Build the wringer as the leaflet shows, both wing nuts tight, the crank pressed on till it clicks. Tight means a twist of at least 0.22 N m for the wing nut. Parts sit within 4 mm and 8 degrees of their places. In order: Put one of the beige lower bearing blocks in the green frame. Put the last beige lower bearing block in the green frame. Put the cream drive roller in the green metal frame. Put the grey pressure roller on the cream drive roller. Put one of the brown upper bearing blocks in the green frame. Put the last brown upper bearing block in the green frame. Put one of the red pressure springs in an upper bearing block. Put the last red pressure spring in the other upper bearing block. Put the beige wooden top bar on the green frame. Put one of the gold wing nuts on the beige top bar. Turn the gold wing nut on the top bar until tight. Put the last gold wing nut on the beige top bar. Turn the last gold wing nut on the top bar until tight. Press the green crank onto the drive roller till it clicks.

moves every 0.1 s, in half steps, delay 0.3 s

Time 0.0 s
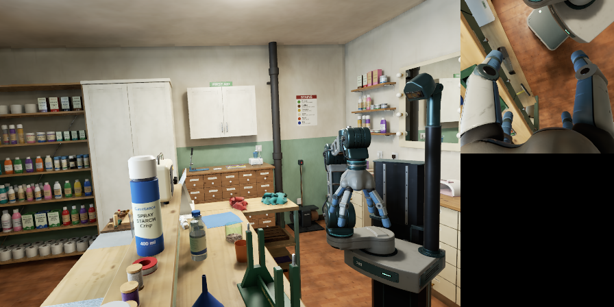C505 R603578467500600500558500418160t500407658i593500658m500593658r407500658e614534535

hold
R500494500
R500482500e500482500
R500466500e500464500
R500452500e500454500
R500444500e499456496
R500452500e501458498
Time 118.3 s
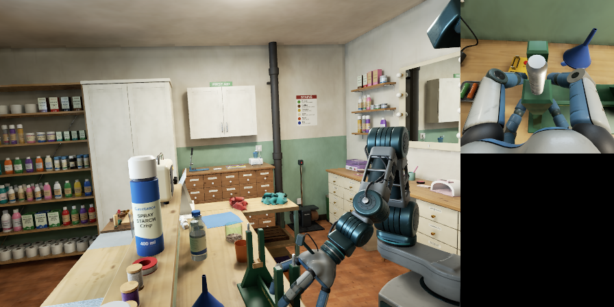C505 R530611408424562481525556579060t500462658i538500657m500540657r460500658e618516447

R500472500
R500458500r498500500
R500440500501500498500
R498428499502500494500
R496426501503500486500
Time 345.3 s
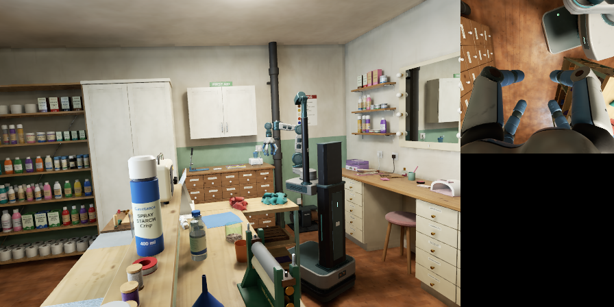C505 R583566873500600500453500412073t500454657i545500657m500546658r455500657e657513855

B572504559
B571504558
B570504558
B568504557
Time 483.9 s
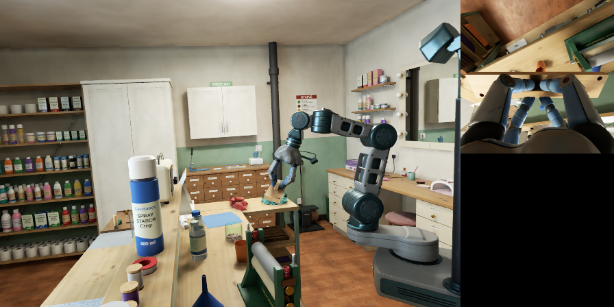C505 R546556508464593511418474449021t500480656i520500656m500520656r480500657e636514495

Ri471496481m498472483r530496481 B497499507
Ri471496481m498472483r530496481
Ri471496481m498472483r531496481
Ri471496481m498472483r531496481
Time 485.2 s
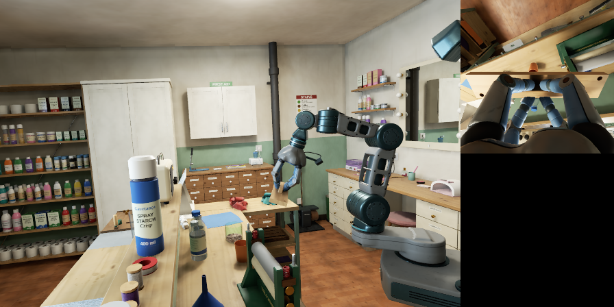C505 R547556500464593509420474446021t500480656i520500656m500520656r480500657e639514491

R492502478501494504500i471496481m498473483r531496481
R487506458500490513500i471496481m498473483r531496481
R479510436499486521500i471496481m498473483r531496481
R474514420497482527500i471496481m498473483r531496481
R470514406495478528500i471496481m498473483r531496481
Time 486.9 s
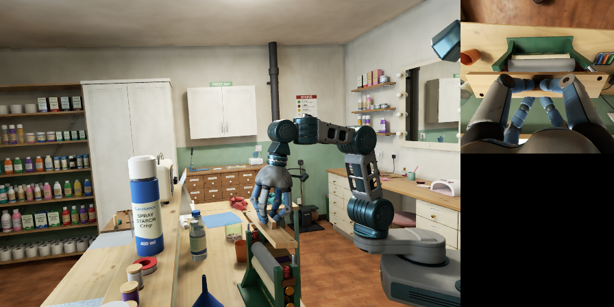C505 R525567441483599496448488416021t500479656i520500656m500520656r480500657e605515471

Ri471495481m498473484r531495481e502500456
Ri471495481m498473484r530495481
Ri471495481m498473484r530495481
Ri471495481m498473484r531495481
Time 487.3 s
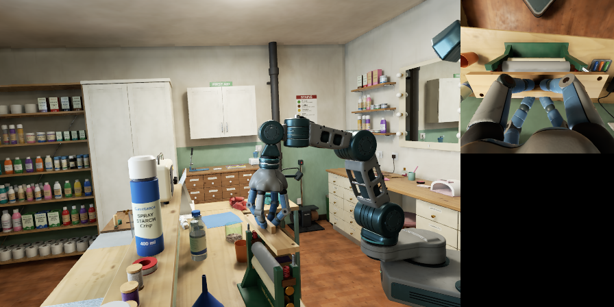C505 R524568438492600498449494414021t500479656i520500656m500520656r480500657e597518457

Ri471495481m498473484r531495481
Ri471495481m498473484r531495481
R501500503i471495481m498473484r530495481
Ri471495481m498473484r530495481
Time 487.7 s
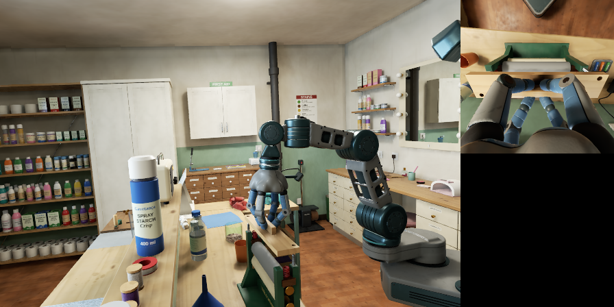C505 R524569438492600498448494415021t500479656i520500656m500520656r480500657e598517455

Ri471495481m498473484r531495481
Ri471495481m498473484r531495481
Ri471495481m497473484r531495481
R500500500i471495481m497473484r530495481
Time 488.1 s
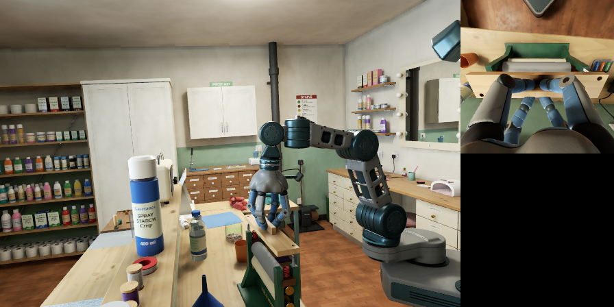C505 R524569439491600498448494415021t500479656i520500656m500520656r480500657e598517456

R500502500i471495481m497473484r530495481
R500502500500500500500i471495481m497473484r531495481
R497506501i471495481m497473484r531495481e493500521
R498510499i471495481m497473484r531495481e490502535
R499512502t499518491i471495481m497473484r530495481e489504539
R502512501i471495481m497473484r530495481e492506535
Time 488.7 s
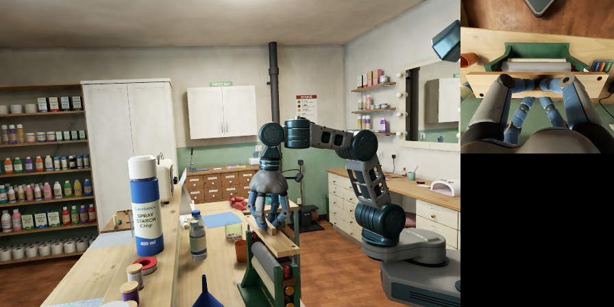C505 R524569438491600498448494415021t500479656i520500656m500520656r480500657e598517456

R500514500t499519491i471495481m497473484r531495481e494506532
R500518500i471495481m497473484r531495481e495506528
R500520500i471495481m497473484r531495481e496504524
R502520501t499518491i471495481m497473484r530495481e497502520
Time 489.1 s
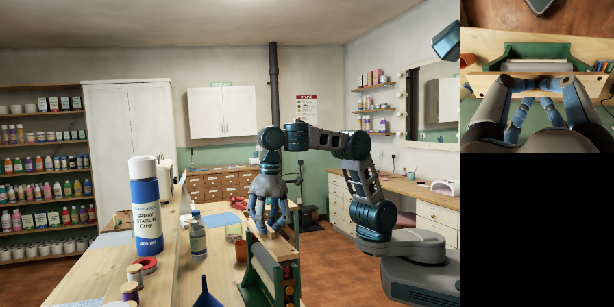C505 R524573438491600499448494415021t500479656i520500656m500520656r480500657e596518463

R500516500i471495481m497473484r530495481e497502514
R500510500i471495481m497473484r531495480e497502508
Rt499519490i471495481m497473484r531495480e498502506
Ri471495481m497473484r530495481
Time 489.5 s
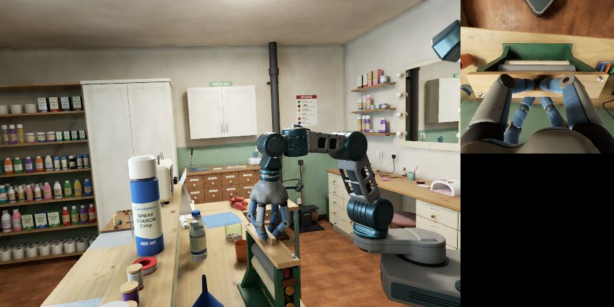C505 R524577438491600499448494415021t500480657i520500656m500520656r480500657e596519467

Rt499518491i471495482m497473484r530495482
Ri471495482m497473484r530495482
R500502500t500515493i476497486m498478488r525497486
Rt500506497i491498495m499491496r510498495
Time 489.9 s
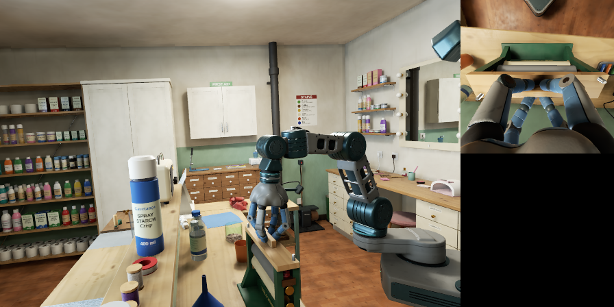C505 R524579438491600498448494415021t500480657i520500656m500520656r480500657e595519468

Rt500499500i501500500m500501500r499500500
Rt500497500i503500500m500503500r497500500
Rt500495500i504500500m500505500r496500500
Rt500492500i508500500m500508500r492500500
Rt500492500i509500501m500508500r491500500
Rt500493501i505500501m500505501r494500500
Rr498500500
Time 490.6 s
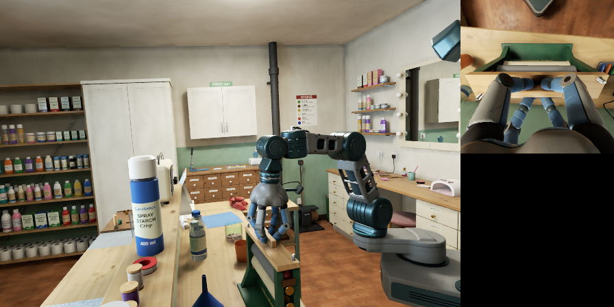C505 R524579438492600498448494415029t500476657i524500656m500524657r476500657e595519469

Rt500497501r501500500
Rt500504499i493500498m500492497r509500497
Rt500510496i486500494m500484493r515500494
Rt500512495i483500493m500483492r517500493
Rt500497502i506500503m500506503r493500503
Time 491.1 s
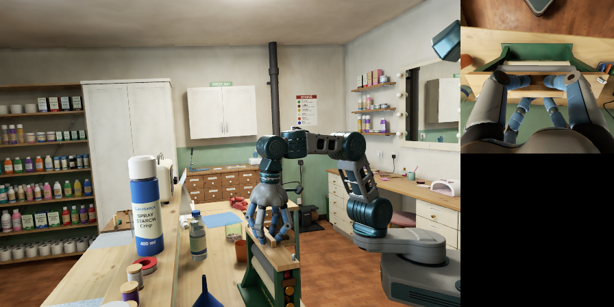C505 R524579438491600498448494415044t500468657i530500657m500531658r469500657e595519469

Rt500493504i510500504m500511505r488500505
R500498500t500492504i511500504m500512505r487500505
R500496500t500497501i505500501m500506501r494500501
Rm500501500r500500499
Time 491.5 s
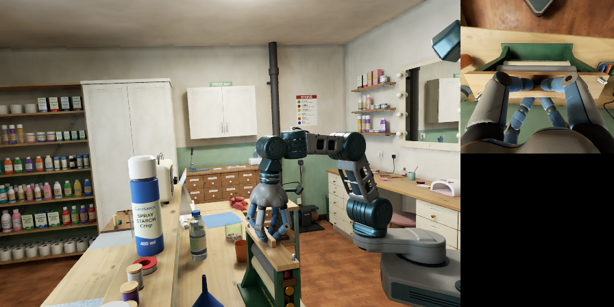C505 R524579438492600498448494415027t500476655i523500655m500522654r479500654e595519469

Rr502500499
Ri499500500m500498500
Rt500501500
R500498500
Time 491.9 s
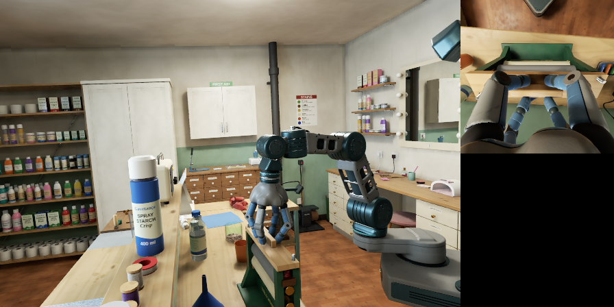C505 R524578438491600498448494415044t500469658i532500658m500532658r468500657e595519469

R500494500i499500500
R501486503
R504474508502498501500
R508468522500494506500
R519468538499486515500
R528472568501478523500
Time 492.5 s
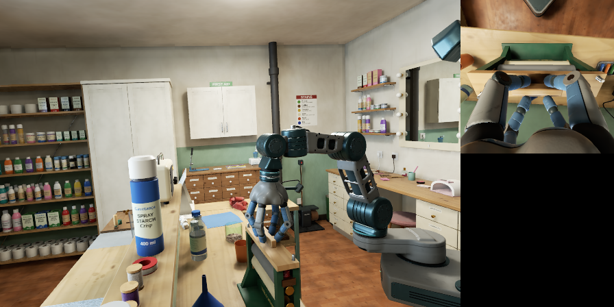C505 R524577439491600498448494415042t500470658i531500658m500530658r469500657e595519468

R537478586501472534500
R540488596504468533500
R542490602512468521500
R539492604520468511500
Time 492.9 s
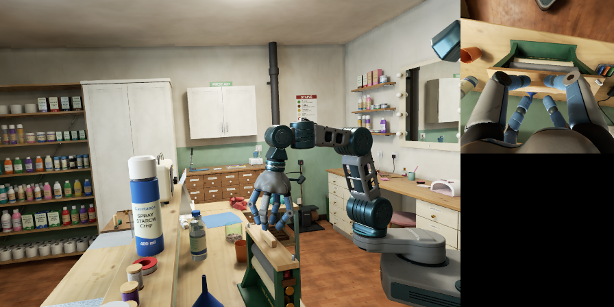C505 R527570447482598497458489410042t500470658i531500658m500530658r469500657e605515474

R538494601521468505500
R541494604523470501500
R540494606524470497500
R535496596525472496500
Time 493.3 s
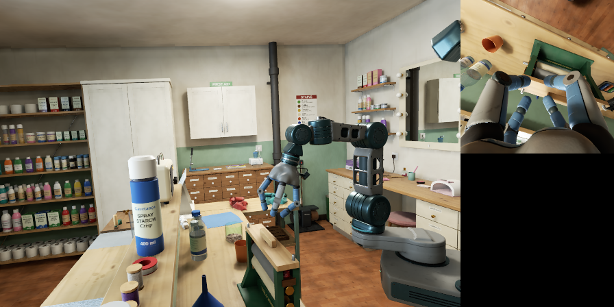C505 R535568468465594498482491402042t500470658i531500658m500530658r469500657e626513490

R530496586520476496500
R526496568515480499500
R518498546511486499500
R510500527506492500500
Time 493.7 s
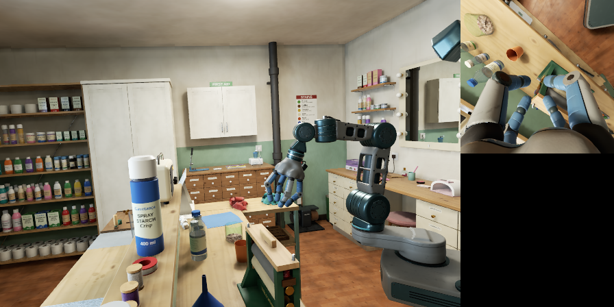C505 R543567489465593505505507400042t500470658i531500658m500530658r469500657e636514495

R503500511
hold
hold
hold
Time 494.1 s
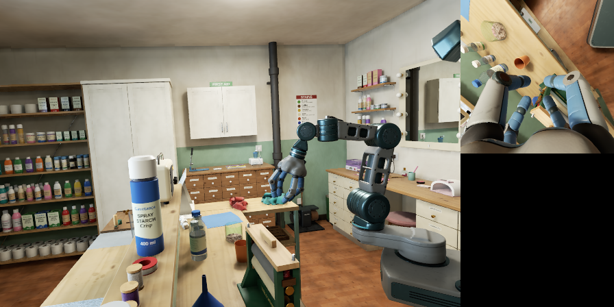C505 R547566500464593508516515402042t500470658i531500658m500530658r469500657e641514497

hold
B500500500
B502500497
B505500492
